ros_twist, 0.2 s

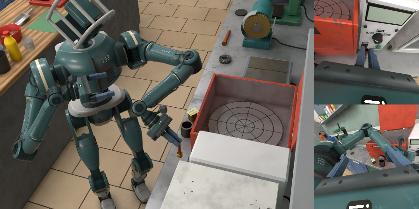R 283 13 361, 8 99 -8, 99 -8 -7, 110. L 536 191 161, 69 47 -55, 57 -82 0, 11. Camera 1398 -199 1254, -69 26 -68, 42 90 -8

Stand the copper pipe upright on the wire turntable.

right_twist: {linear: {x: 0.000, y: 0.000, z: 0.000}, angular: {x: 0.00, y: 0.00, z: 0.00}}
right_gripper: {position: 0.110}
left_twist: {linear: {x: -0.083, y: 0.041, z: 0.213}, angular: {x: 0.00, y: 0.01, z: -0.05}}
left_gripper: {position: 0.000}
